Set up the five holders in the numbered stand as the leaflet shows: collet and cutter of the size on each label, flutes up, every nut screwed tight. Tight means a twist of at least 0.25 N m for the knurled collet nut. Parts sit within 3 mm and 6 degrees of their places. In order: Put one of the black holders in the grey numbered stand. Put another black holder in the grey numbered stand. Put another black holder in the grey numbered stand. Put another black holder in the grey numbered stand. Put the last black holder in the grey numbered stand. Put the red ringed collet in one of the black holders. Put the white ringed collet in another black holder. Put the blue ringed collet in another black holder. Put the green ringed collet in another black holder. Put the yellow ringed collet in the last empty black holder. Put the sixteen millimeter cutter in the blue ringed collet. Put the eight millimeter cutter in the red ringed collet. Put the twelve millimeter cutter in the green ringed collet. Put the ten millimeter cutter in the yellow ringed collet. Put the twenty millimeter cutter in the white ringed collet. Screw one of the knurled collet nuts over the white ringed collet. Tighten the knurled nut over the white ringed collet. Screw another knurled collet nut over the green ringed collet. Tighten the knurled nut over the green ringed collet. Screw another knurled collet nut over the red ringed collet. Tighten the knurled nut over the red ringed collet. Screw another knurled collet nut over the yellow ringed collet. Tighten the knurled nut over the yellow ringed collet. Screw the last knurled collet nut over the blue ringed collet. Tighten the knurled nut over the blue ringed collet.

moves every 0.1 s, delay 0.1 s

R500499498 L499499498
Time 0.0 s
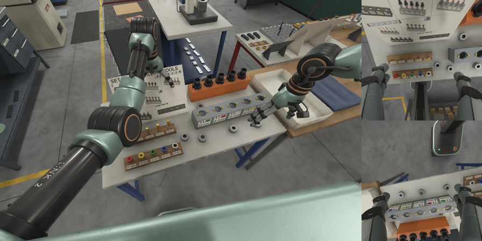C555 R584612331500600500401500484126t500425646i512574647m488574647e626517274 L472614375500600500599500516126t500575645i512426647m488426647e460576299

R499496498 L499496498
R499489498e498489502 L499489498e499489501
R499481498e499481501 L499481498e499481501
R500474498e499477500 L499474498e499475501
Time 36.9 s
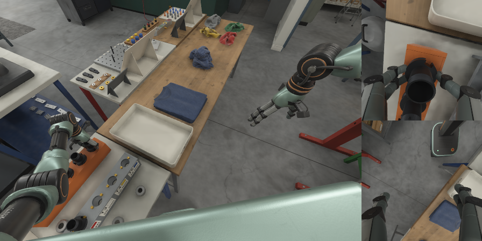C555 R584612331500600500401500484126t500425646i512574647m488574647e627516274 L377687339500600499596500471054t500535645i512464646m488465646e408608268

L500446499
L502444498
L504449498501498500500
L510461495500496500500
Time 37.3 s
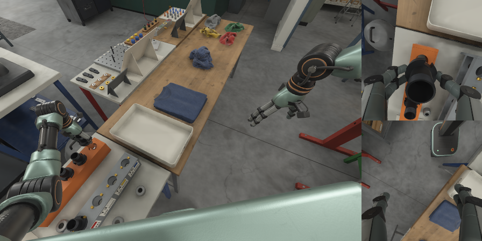C555 R584612331500600500401500484126t500425646i512574647m488574647e627517274 L377667340500600500596500471054t500535645i512464647m488465646e405610264

L519473491500495500500
L529484487500494500500
L540491481500493500500
L547494478500492500500
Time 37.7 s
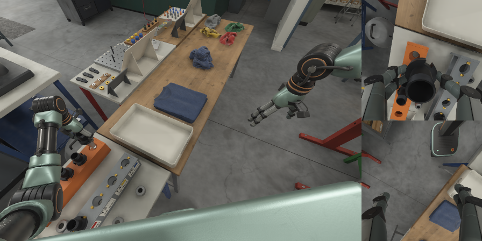C555 R584612331500600500401500484126t500425646i512574647m488574647e627517273 L386660335500600500598500479054t500535645i512464647m488465646e406613259

L551495476500491500500
L552495476500490499500
L550495477500491499500
L546495479500492500500
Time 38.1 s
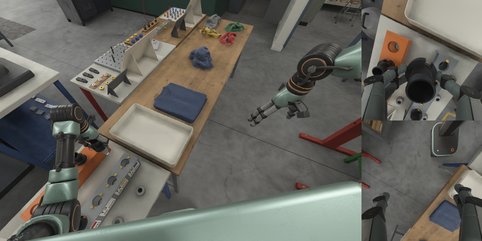C555 R584612331500600500401500484126t500425646i512574647m488574647e626517274 L409659325500600500600500493054t500535645i512464647m488465646e420623249

L541495481500493500500
L535496483500494500500
L527500487500495499500
L518503491499496499500
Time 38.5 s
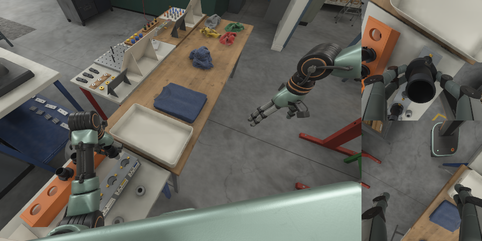C555 R584612331500600500401500484126t500425646i512574647m488574647e626516274 L423660319500600500600500502054t500535645i512464647m488465646e435627244

L510505494
L503504497500499500500
L500501499
L500497499
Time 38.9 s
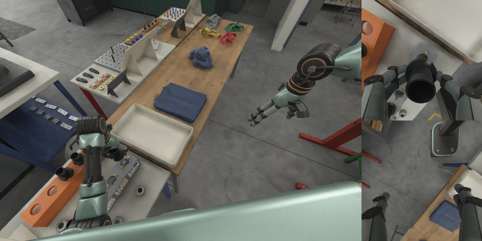C555 R584612332500600500401500484126t500425646i512574647m488574647e626516274 L426663318500600500600500505054t500535645i512464647m488465646e438627242

hold
hold
hold
hold
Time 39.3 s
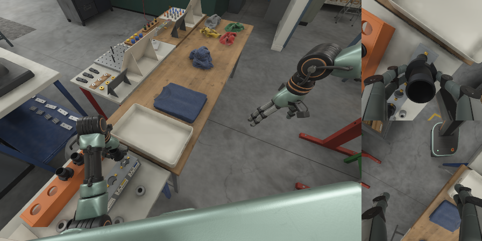C555 R584612331500600500401500484126t500425646i512574647m488574647e626517274 L426663318500600500600500505054t500535645i512464647m488465646e438627242

L500496498
hold
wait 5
L501502498
L501511498
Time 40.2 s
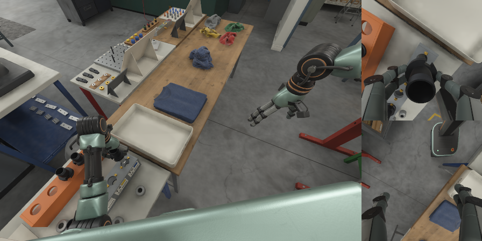C555 R584612331500600500401500484126t500425646i512574647m488574647e626517274 L426663318500600500600500505054t500535645i512464647m488465646e438627242

L502522497501500501500
L501529497
L501531497501500501500
L500530498
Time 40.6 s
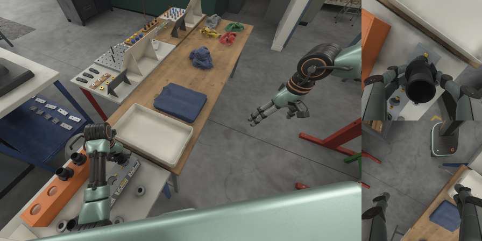C555 R584612332500600500401500484126t500425646i512574647m488574647e626517274 L427675317499600500600501505054t500535645i512464647m488465646e440628239

L500523499
L499516499501500500500
L499510499
L500507498
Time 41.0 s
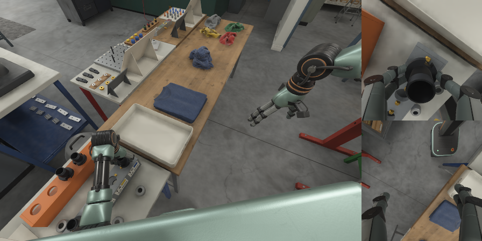C555 R584612332500600500401500484126t500425646i512574647m488574647e626516274 L427686317499600501600501505054t500535645i512464647m488465646e440628238

L500504498
L500506498t500472492i500523495m500522495
Lt500490498i500508499m500508499
Lt500501500i500499500m500499500
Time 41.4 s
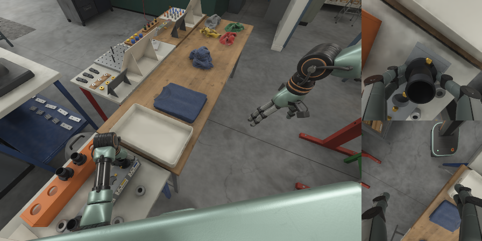C555 R584612332500600500401500484126t500425646i512574647m488574647e626517275 L427689318499600502600501505054t500536645i512464647m488464646e440628238

Lt500502500i500498500m500498500
Lt500503500i500497500m500497500
Lt500504500i500497500m500497500
Lt500506500i500495500m500495500
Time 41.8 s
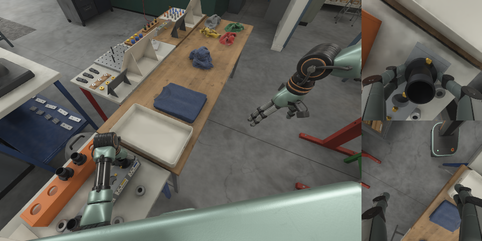C555 R584612332500600500401500484126t500425646i512574647m488574647e625516275 L427689318499600501600501505060t500539645i512461647m488461646e440628238

Li500497500m500496500
hold
Lm500499500
hold
hold
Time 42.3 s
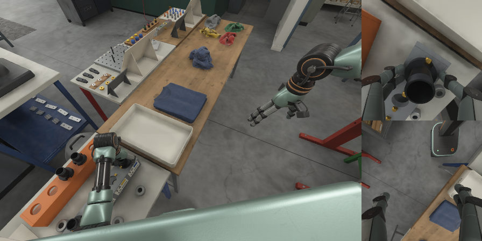C555 R584612332500600500401500484126t500425646i512574647m488574647e626516275 L427689317499600501600501505069t500544645i512458647m488458646e440628238

hold
L499498499
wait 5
L499500500
hold
hold
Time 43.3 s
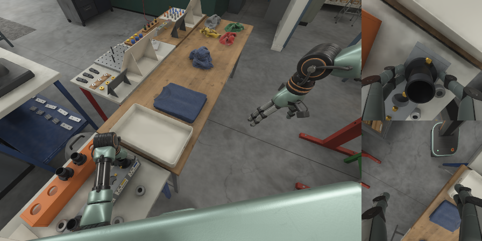C555 R584612332500600500401500484126t500425646i512574647m488574647e626516275 L427689318499600501600501505069t500544645i512458647m488458646e440628238

hold
L499491499
L499482499
L499472499
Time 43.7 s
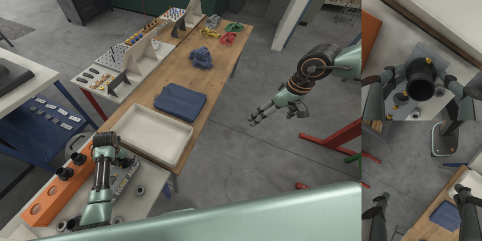C555 R584612332500600500401500484126t500425646i512574647m488574647e626516275 L427687318499600501600501505069t500544645i512458647m488458646e440628238

L499464498
L497462499
L494466500500501500500
L484476500500502500500
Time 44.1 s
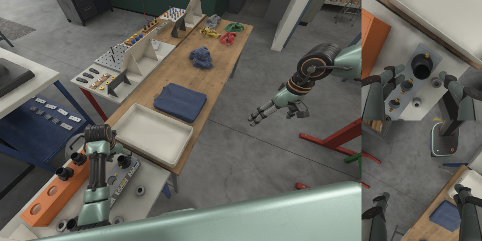C555 R584612332500600500401500484126t500425646i512574647m488574647e625516275 L426671318499600502600501504069t500544645i512458647m488458646e438628240

L472485500499503500500
L460493501499503499500
L453497502500503499500
L448499502500504499500
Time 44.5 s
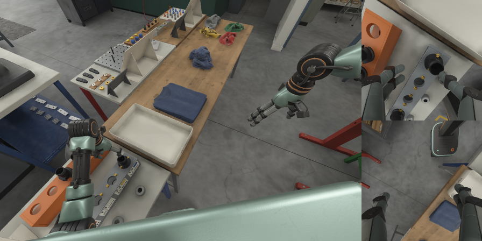C555 R584612332500600500401500484126t500425646i512574647m488574647e625516275 L414667318499600501600501500069t500544645i512458647m488458646e427627241

L446499502500504500500
L446499502500504500500
L448499502500504500500
L451499501500504500500
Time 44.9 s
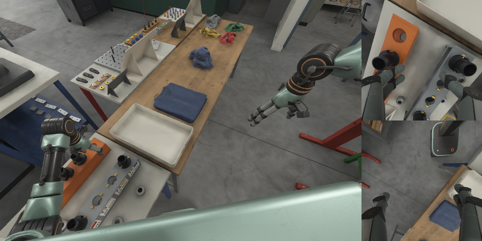C555 R584612332500600500401500484126t500425646i512574647m488574647e626516275 L392667320500600501600500495069t500544645i512458647m488458646e408621241

L454499501500503500500
L462499501500503500500
L467499501
L476503500500502500500
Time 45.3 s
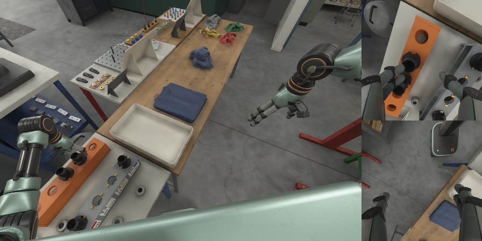C555 R584612332500600500401500484126t500425646i512574647m488574647e626516275 L374667321500600500599500490069t500544645i512458647m488458646e396613244

L482507500
L491508500
L497506499501501501500
L500504499
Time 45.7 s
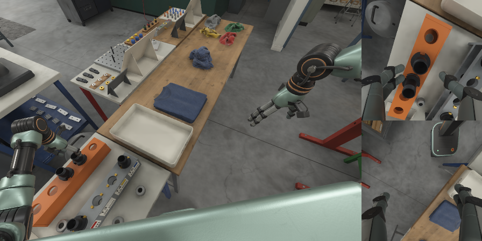C555 R584612332500600500401500484126t500425646i512574647m488574647e626516274 L368670321500600500599500489069t500544645i512458647m488458646e394611246

hold
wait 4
L501499499
hold
hold
